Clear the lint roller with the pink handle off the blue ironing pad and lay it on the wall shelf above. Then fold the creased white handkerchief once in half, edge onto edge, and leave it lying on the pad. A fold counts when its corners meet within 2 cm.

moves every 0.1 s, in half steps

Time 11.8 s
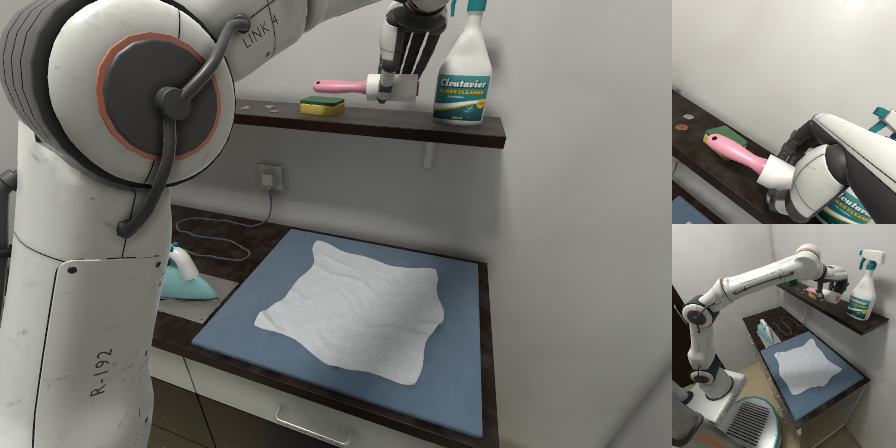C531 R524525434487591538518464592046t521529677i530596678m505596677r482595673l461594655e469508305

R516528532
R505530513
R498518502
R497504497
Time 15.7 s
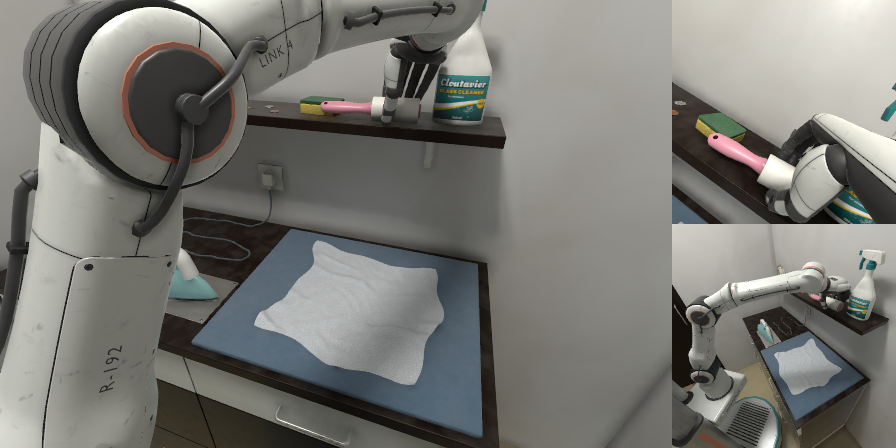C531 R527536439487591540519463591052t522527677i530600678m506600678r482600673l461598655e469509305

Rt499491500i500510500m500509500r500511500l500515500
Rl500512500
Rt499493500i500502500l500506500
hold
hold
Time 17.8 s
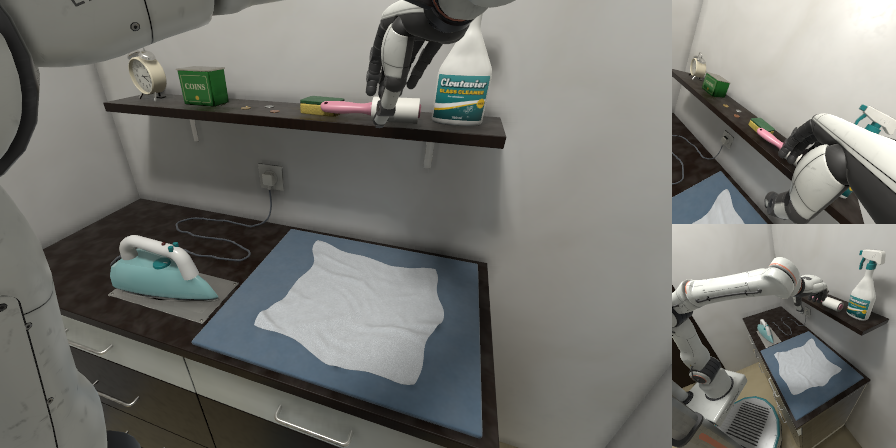C531 R517527400480591537499462592064t521523677i530609679m506609678r482610673l461612655e455501284

hold
Ri500502500m500501500
Rt500492502i501511502m500506501r500494498l500499500
Rt500479502i502522502m501518502r501473484l503480497
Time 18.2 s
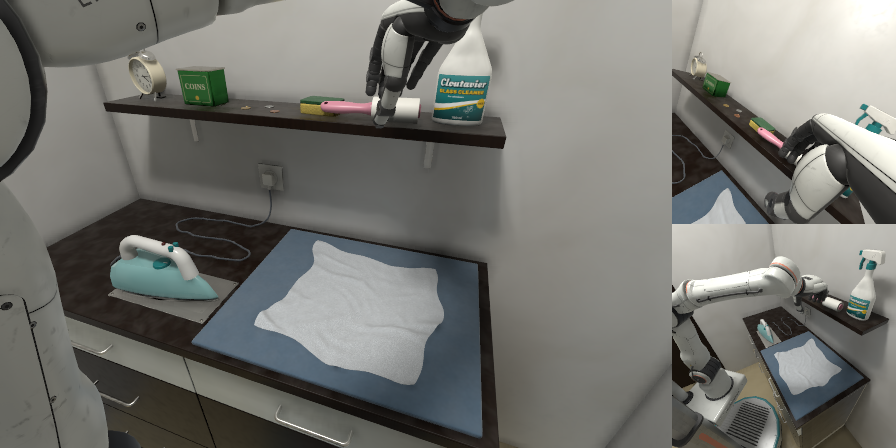C531 R517527400479591537499462593065t521523677i530610679m506609678r482610673l461612655e455501284

Rt500470500i503533499m502530501r503449452l508453478
Rt500470497i503523498m503532499r503458436l509446447
Ri502515497m502522498r502479443l504467438
Ri501506498m501510498r501497470l501492459
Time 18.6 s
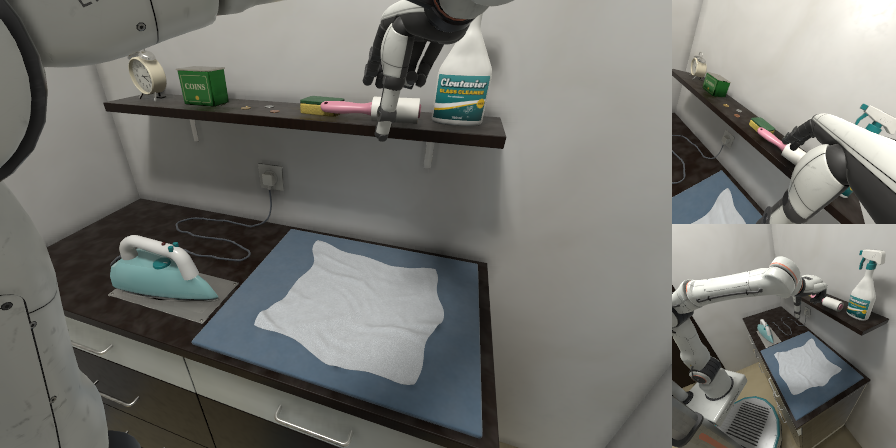C531 R517527400479591537499462593136t521487676i534645678m509646679r485557606l470554604e455501284

Rl500502483
Rr501500497l501501494
R499506496498498500500t500509501i500497500m500496500r500500498
R503524486495492495500t500515501i500491500m500490500
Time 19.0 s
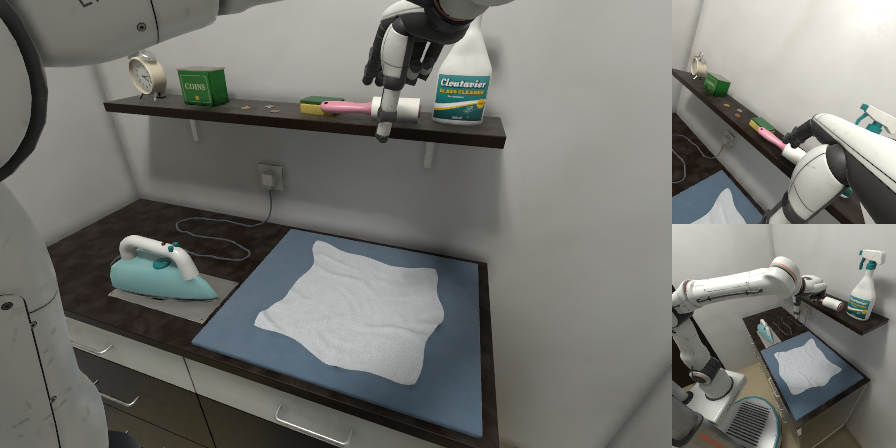C531 R517527399479591536498463593136t521487676i533644679m509648678r486557595l470555585e456501284

R507544475492484490500t500515501i500491499m500488500
R510564463490476490500t500512500m500488500
R513576458486470487500t500513500i500494499m500488500
R514582454485468484500t500514500i500489500m500488500
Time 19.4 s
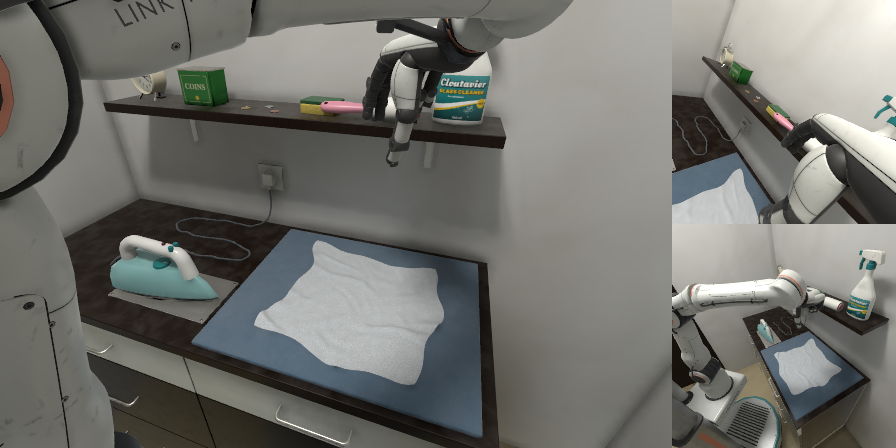C531 R520541392482595526480470593106t521505677i533633678m509632678r486557594l470555585e459502286

R512582453483468484500t500514500i500487500m500488500
R510584455483470486500t500511500i500488500m500488500
R510586455483470486500t500510500i500488500m500488500
R510586455483468484500t500509500i500488500m500488500
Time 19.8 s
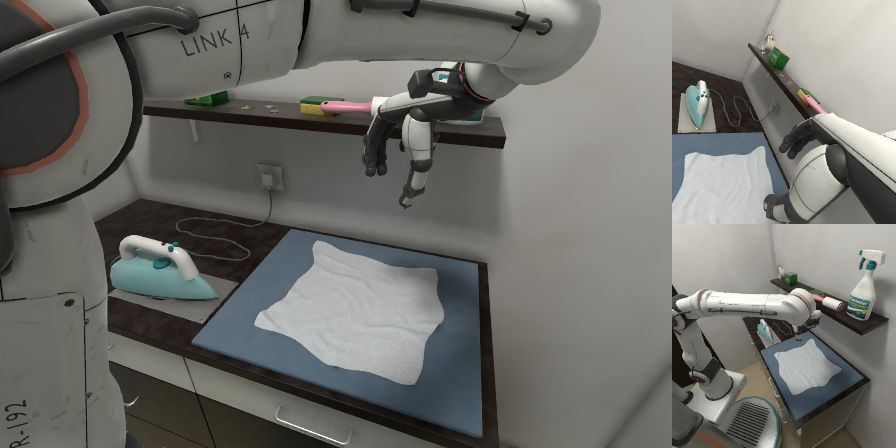C531 R523559381489599513457484589074t521521677i533617678m509617678r486557594l470555585e463503289

R507588457483468484500t500508500i500488500m500488500
R505588458483468484500t500508500i500488500m500488500
R505592456486468487500t500508500i500488500m500488500
R506592454491470492500t500508500i500495500m500495500
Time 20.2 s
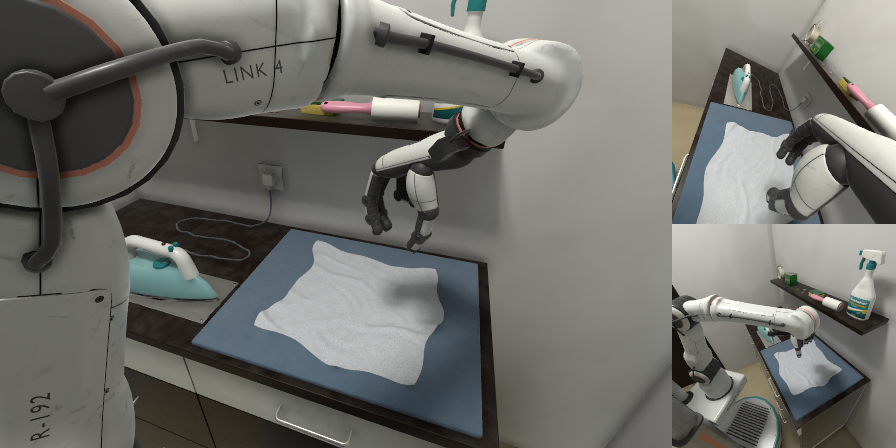C531 R525576372498600502438497578052t521530677i533603678m509603678r486557594l470555585e467504291

R509598451497472497500t500502500i500495500m500495500
R508598453498474502500t500503500
R506602454498472502500i500498500l500500499
R503600456498472500500t500501500
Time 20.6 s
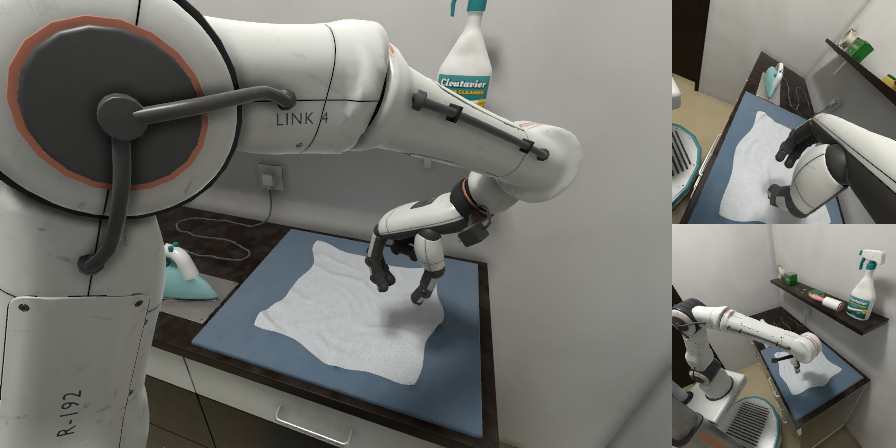C531 R527598362500600500422500563040t521535677i533597678m509597678r486557594l470555585e473507293

R501598457498474500500t500501500i500499500
R501596459498474500500
R500586463500476500500
R500562473500484500500
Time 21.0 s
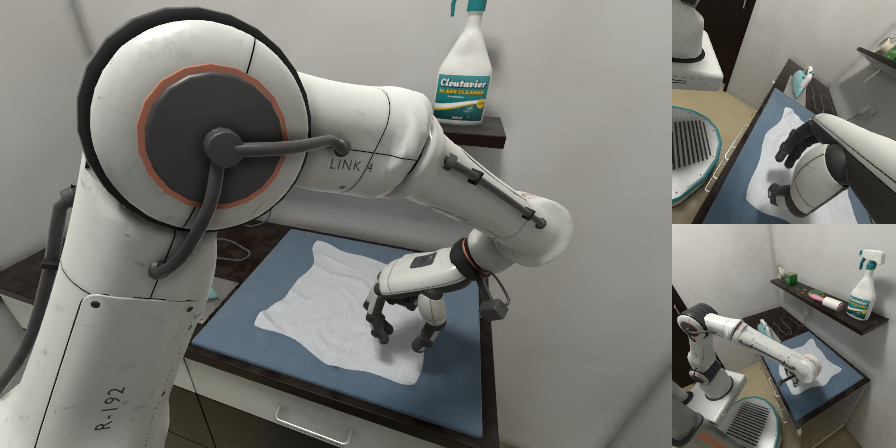C531 R528622352499600500410499544038t521536677i533596678m509596678r486557594l470556584e481511297

R500538482498490498500
R498514491
R496502499500498500500
R498498502
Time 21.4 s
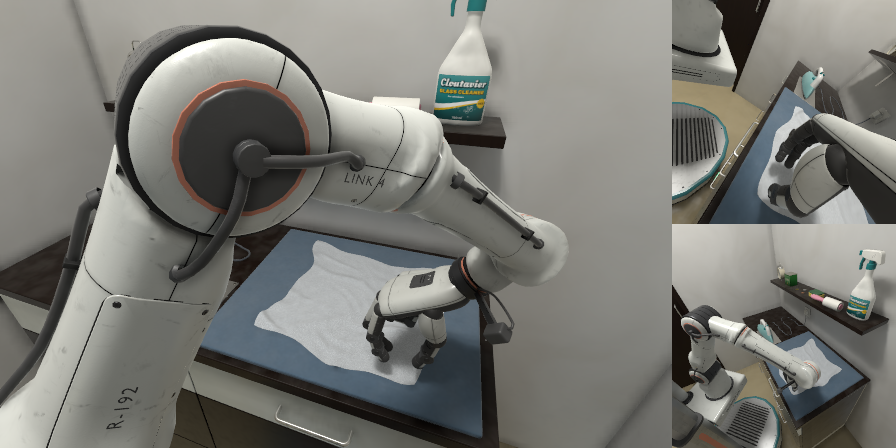C531 R528627350500600500408500540038t521536677i533596678m509596678r486557594l470556584e483512298

hold
hold
R496512501
R495526503
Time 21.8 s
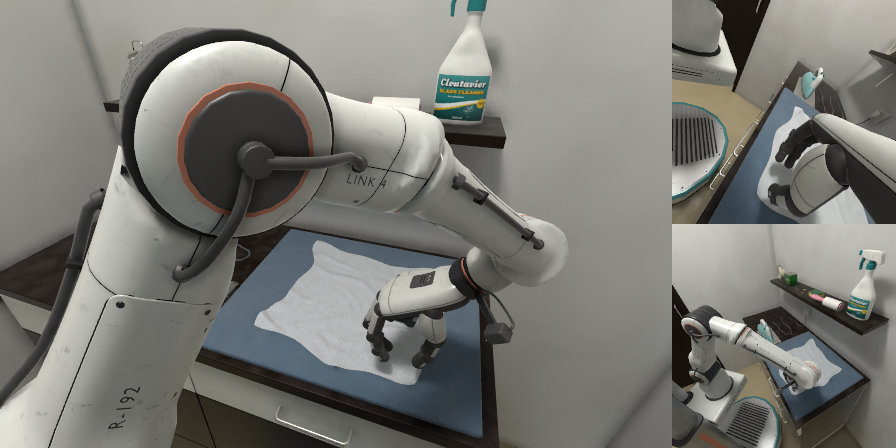C531 R528628350500600500408500540038t521536677i533596678m509596678r486557594l470556584e483512298

R495534503
R495534503
R496528501
R496520499
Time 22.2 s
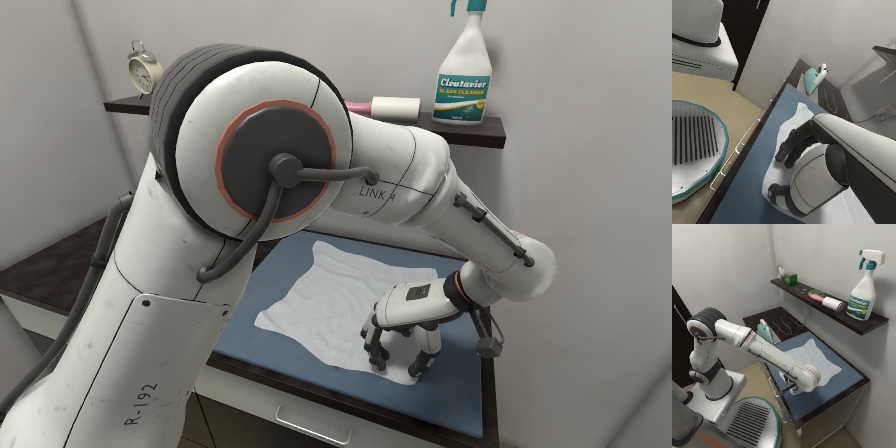C531 R527635351499600499408500540038t521536677i533596678m509596678r486557594l470556584e486514300

R498510500
R498502500
hold
hold
R498500500
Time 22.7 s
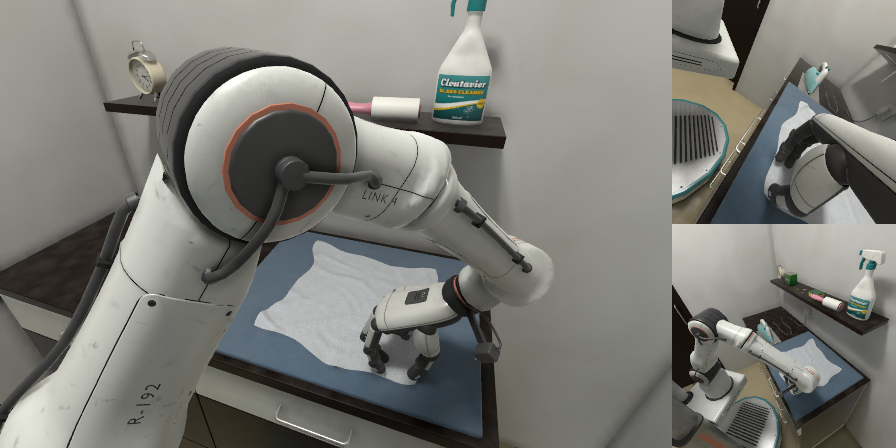C531 R527637351500600500408500540038t521536677i533596678m509596678r486557594l470556584e487514300

R498504500
R498506500
R498504500
R498504500
R498506500
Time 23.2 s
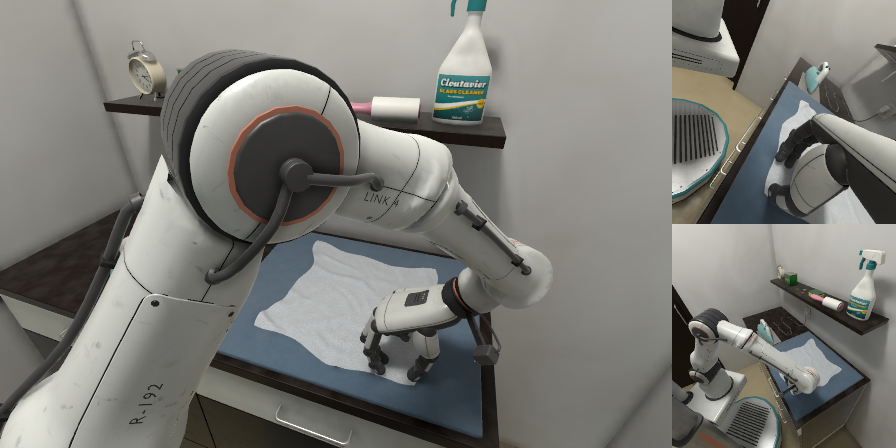C531 R527638351500600500408500540038t521536677i533596678m509596678r486557594l470556584e487515300

Ri500501500
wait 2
Rt500501500m500499500
Rt501514497i500494499m500493498r500501498l501500498
Rt502527492i499488497m500487495r500500496l501501496
Rt503534489i498483496m499484494r500500496
